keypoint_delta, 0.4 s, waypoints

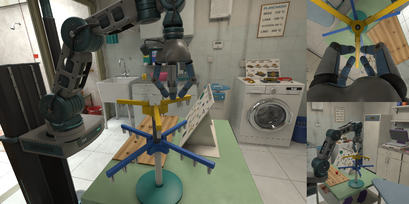R 58 123 473, 0 100 0, 20 0 98, 27, tips 0 -23 156, 23 0 156, 0 23 156, -23 0 156. Base. Camera 471, -2 30 95, 100 5 0

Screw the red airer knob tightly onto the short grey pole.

R494475536506501488497500512t500495501i505500501m500505501r495500501 B500500500
